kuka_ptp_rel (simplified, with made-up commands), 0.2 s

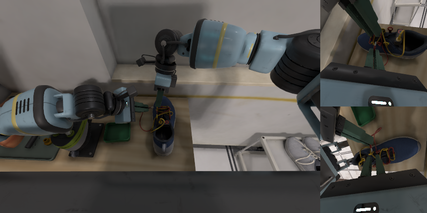R joints 115 12 -99 78 -63 82 -22, 468 5 961, -33 17 -93, 94 -7 -35, 13. L joints 83 47 -76 126 -128 52 -11, 456 59 937, 39 -60 -70, -90 -11 -41, 4. Torso joints 446. Base. Head 0 54. Camera 164 0 1350, 59 0 -81, 0 -100 0

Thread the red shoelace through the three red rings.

R: PTP_REL {A1 0.20, A2 -5.72, A3 -2.23, A4 -7.43, A5 0.41, A6 7.13, A7 -2.06}
L: PTP_REL {A1 -1.57, A2 -0.32, A3 -0.63, A4 -0.76, A5 -2.86, A6 -1.03, A7 -0.54}
L: GRIP(0.0)
